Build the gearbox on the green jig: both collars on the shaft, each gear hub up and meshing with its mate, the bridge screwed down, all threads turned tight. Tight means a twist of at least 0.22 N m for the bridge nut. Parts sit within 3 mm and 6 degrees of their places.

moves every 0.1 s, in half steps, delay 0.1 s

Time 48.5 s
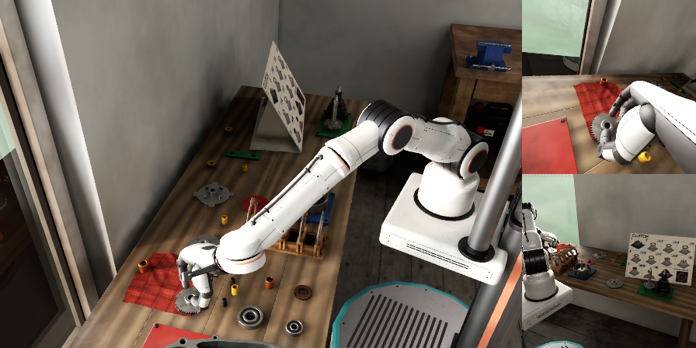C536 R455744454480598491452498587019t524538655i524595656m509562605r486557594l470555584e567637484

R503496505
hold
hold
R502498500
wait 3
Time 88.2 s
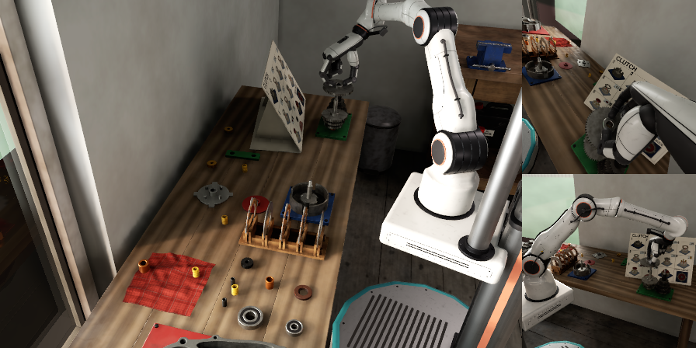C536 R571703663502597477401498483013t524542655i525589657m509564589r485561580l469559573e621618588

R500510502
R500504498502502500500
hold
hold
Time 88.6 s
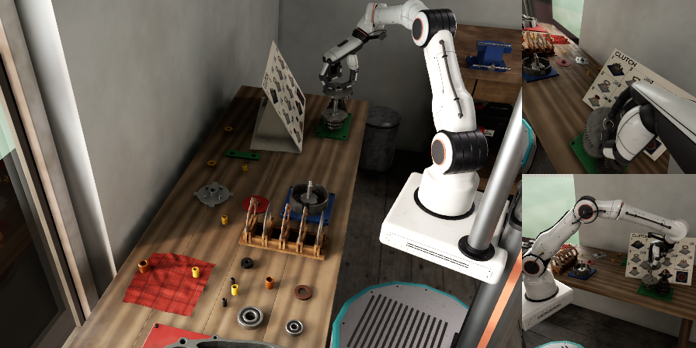C536 R571706664502597477401498485013t524542655i525589657m509564589r485561580l469559573e621620590

hold
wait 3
R499492496
R499492494
hold
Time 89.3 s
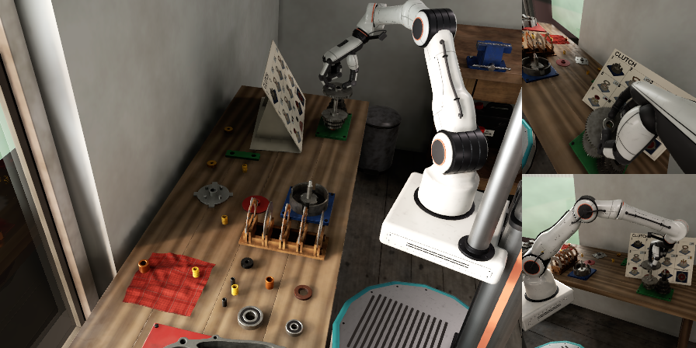C536 R571706664501597477401498485013t524542655i525589657m509564589r485561580l469559573e621619590

hold
Rt503520490i503483493
hold
R502494498
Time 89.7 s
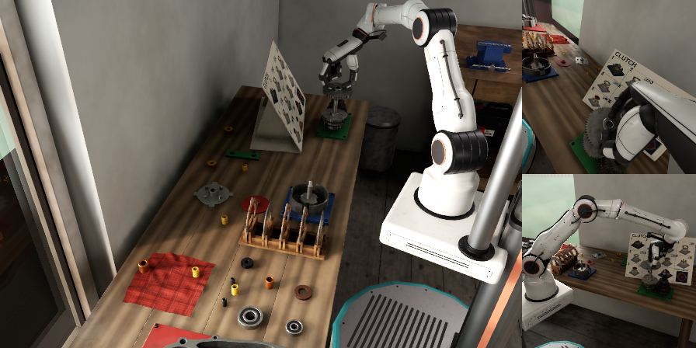C536 R571706664501597477401498485013t525542655i524590658m509564589r485561580l469559573e621619590

Rt502519490i504482490
hold
hold
Rt501518492i503481489
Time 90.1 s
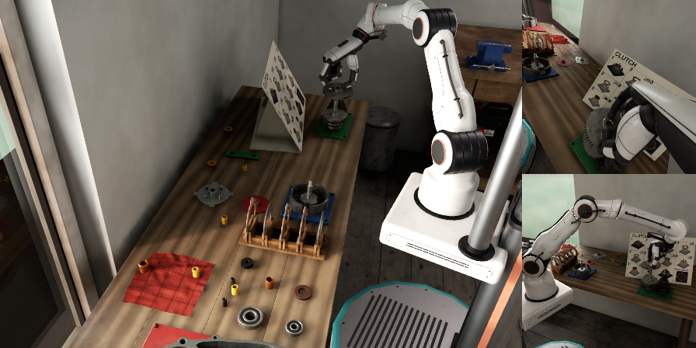C536 R571706664501597477401498485012t525543655i526590658m509564589r485561580l469559573e621619590

R500496500496500501500
R500496500493500503500
R502498500493502503500
R502498500493502503500
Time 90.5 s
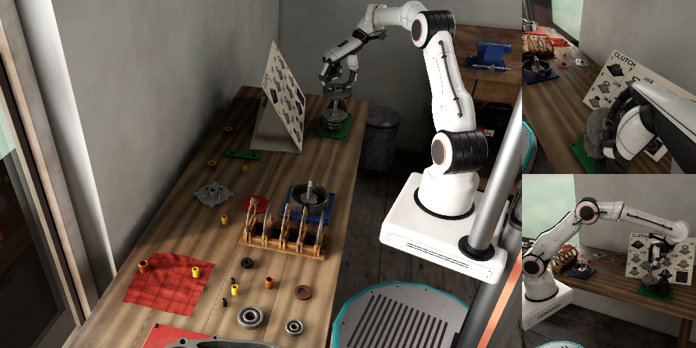C536 R571706664500597474401496485012t524543655i525590658m509564589r485561580l469559573e621621591

R502500500491502505500
R502504500
R500508500498500502500
R500514498498500502500
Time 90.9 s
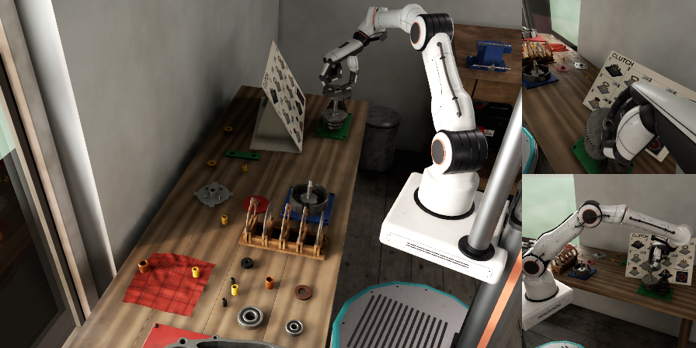C536 R571708664498595469401493486012t524543655i525590658m509564589r485561580l469559573e621624594

R500516498
R502514498
R501514496
R501518496
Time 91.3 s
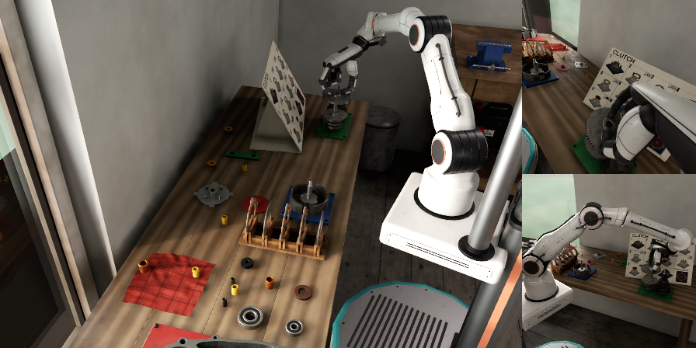C536 R571712664497595468401492486012t524543655i525590658m509564589r485561580l469559573e621626596

R500522498502500498500
R502530498504500499500
R500538498508500499500
R502536498508500499500
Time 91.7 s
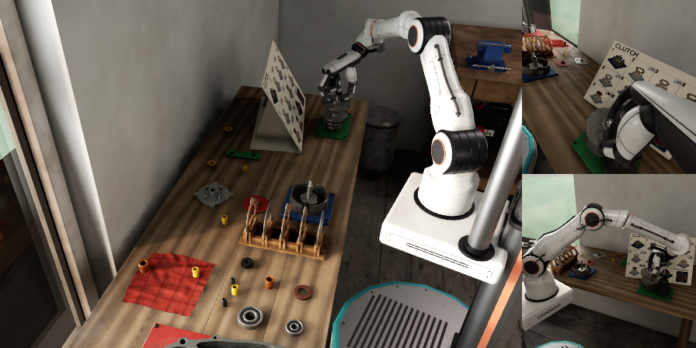C536 R571719664498595470401493486012t524543655i526590658m509564589r485561580l469559573e621627597

R502526498
R502514498
R502506498502498498500
R502500498
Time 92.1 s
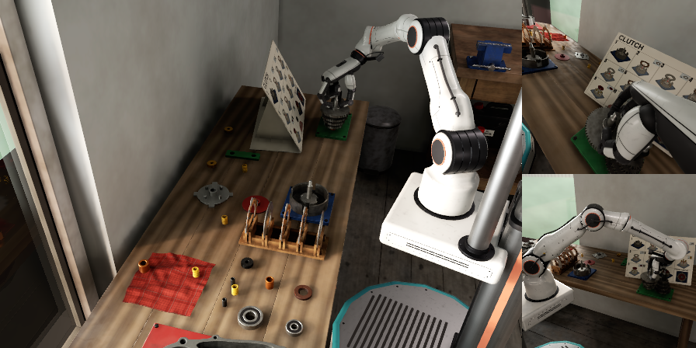C536 R571726664498596472401494486012t524543655i526590658m509564589r485561580l469559573e621628597

hold
hold
hold
R502498498t501509496i501490495
Rt500499500i500499500
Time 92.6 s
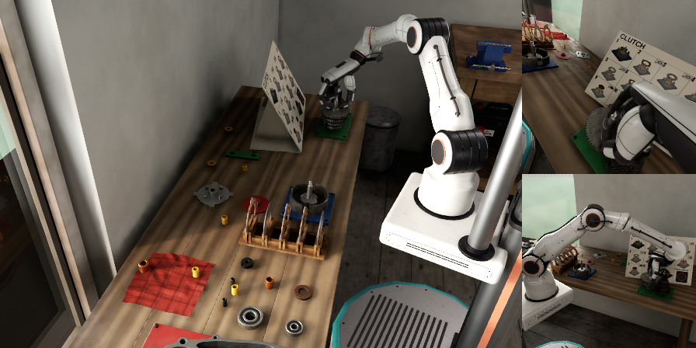C536 R571726664499596473401495485012t524543655i525590658m509564589r485561580l469559573e620628597

Ri500501500
Rt500498500i500502500
R501496496t500497500i500503500
R501492496t500496500i500504500m500500501r500500501l500500501
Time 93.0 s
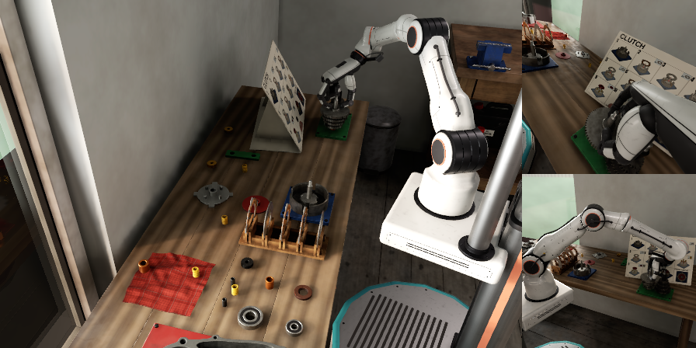C536 R571726665499596473401495485014t524542655i525591658m509564589r485561580l469559573e620628597

R501476496t499495500i499506499m500499507r500500504l501498505
R500458498t500497500i499504499m500499508r500499506l500498504
R500432498i499502499m500500509r501495507l501498507
R499414494i499500499m499500508r501496506l501499506
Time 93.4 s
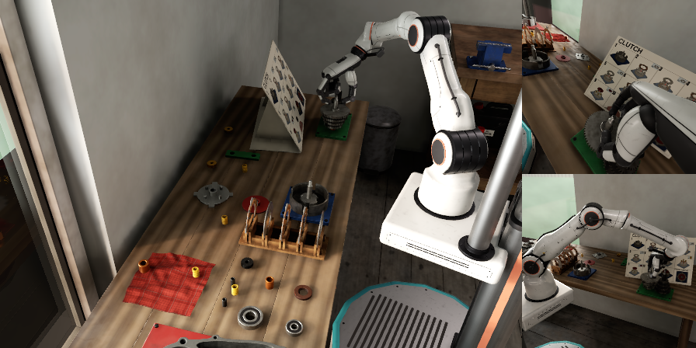C536 R571720665499596473401495485021t524537655i524597657m509562597r485560585l469557577e621626596

R489414480m499499507r500499506l501499506
R475426465498500500500r500501505
R458442448m500500502r500500503
R446456434500500500500i500499500r500500502
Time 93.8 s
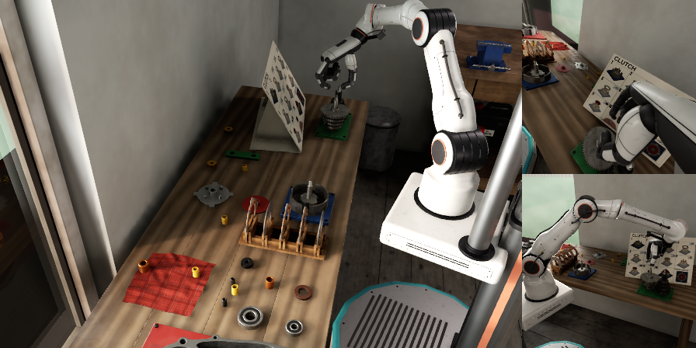C536 R567703660499596473401495485021t524537655i524597657m508561604r486557593l469556584e620619590

R440468423502502500500
R438476419
R438486421502502502500
R434492420502502502500
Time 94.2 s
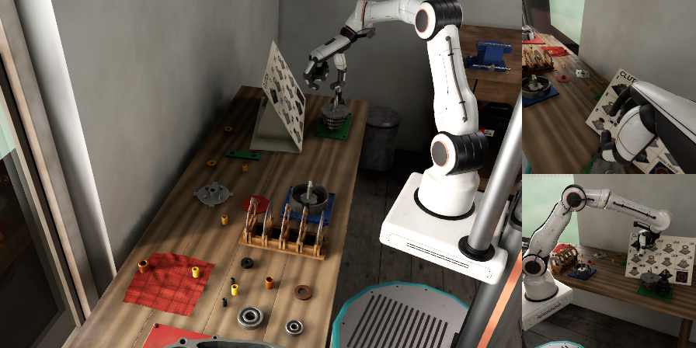C536 R554697644499597474401495486021t524537655i524597657m509562605r486557594l470556584e617609577

R436498420502502500500
R436504420502502500500
R438508423502502502500
R438510423502502502500
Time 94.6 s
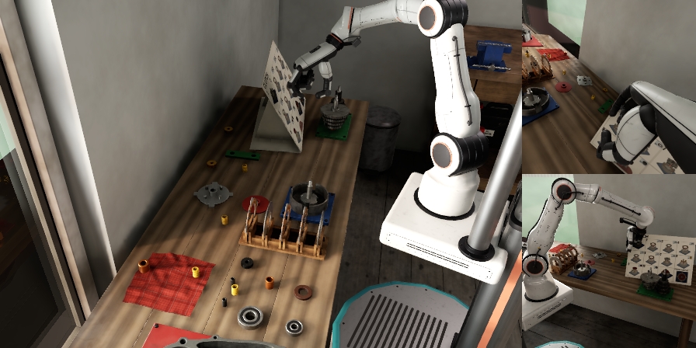C536 R540697626499597476401496488021t524537655i524597657m509562605r486557594l470556584e615602564

R438514423502502502500
R438516423502502502500
R438518423504502503500
R436518422504504503500
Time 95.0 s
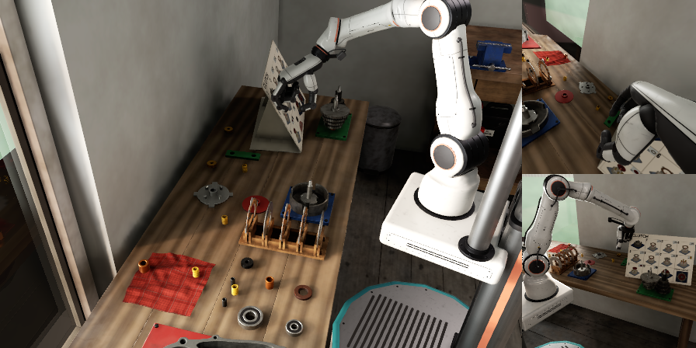C536 R526701610499597477401496489021t524537655i524597657m509562605r486557594l470556584e613599556

R438520423
R439520425502502502500
R439522425504502503500
R438524423504502503500
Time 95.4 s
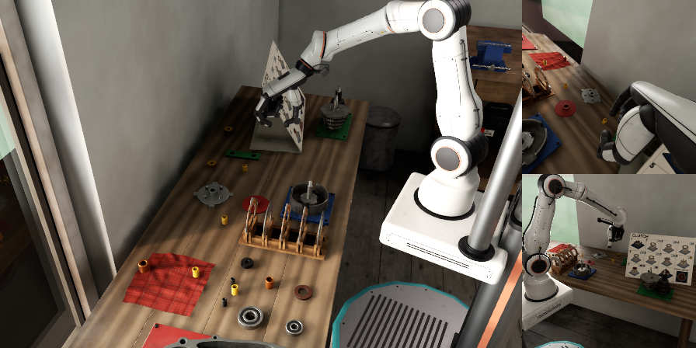C536 R513705595499598479401496491021t524537655i524597657m509562605r486557594l470556584e611597550

R438524425504504503500
R438522425504504503500
R438520425506504503500
R436520420506504501500
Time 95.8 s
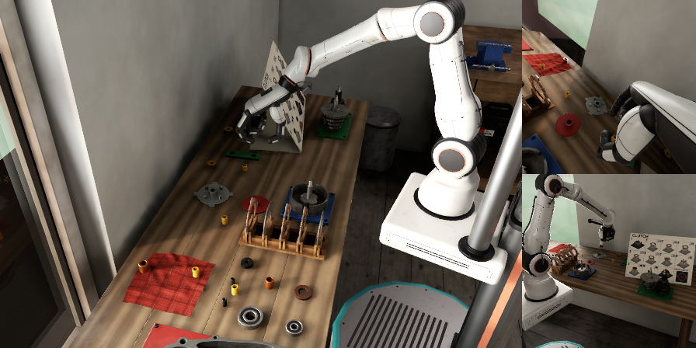C536 R498711576498598482400497493021t524537655i524597657m509562605r486557594l470556584e606598545

R436520420504504501500
R438518425504504503500
R438518425504504503500
R438518425504504503500
